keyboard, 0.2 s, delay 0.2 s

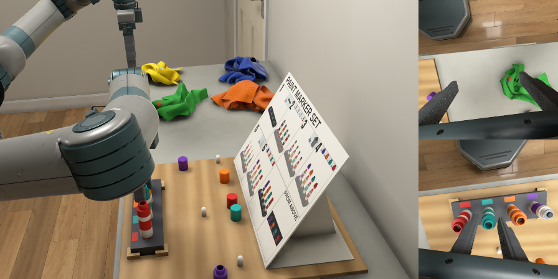R -174 628 855, 0 100 0, 16 0 99, 40. L -255 502 1347, 0 100 0, -16 0 99, 128. Camera 746, -2 50 86, 100 4 0

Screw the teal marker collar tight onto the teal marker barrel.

R> r1 q23
